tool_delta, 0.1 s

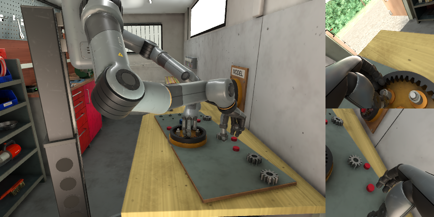R 256 321 684, 0 100 0, 78 0 62, 53, tips 17 12 124, 27 82 125, 6 82 125, -13 40 66. L 107 356 795, 0 100 0, 27 0 96, 22, tips 17 -27 124, 25 -66 125, 6 -66 124, -13 -40 66. Base. Camera 1278, 0 29 96, 100 2 0

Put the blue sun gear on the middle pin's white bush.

R500500500500500500501t500500500i500500500r500500499 L500501492500500500506t500505500i500495500m500495500r500500501
